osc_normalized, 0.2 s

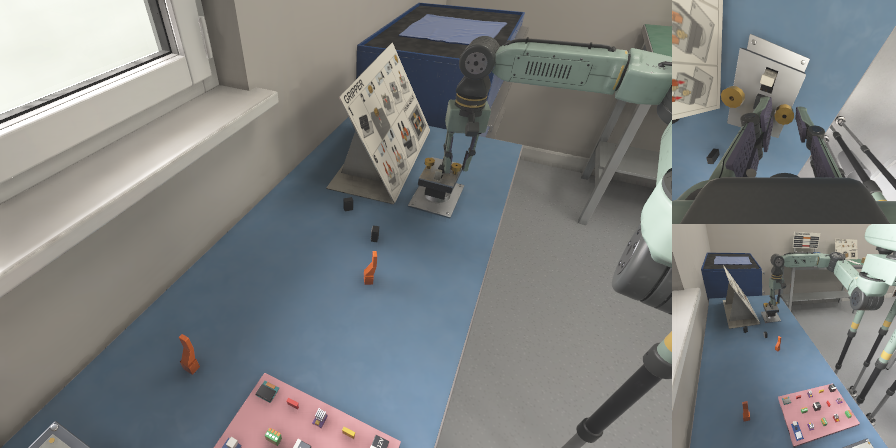R 589 -358 113, 0 0 -100, -91 -42 0, 31. Base. Camera 405 480 627, 41 -64 -66, -85 -53 -2

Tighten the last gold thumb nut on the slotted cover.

[-0.001, 0.005, 0.000, 0.002, -0.001, 0.694, 0.49, 0.000, 0.000, 0.000]
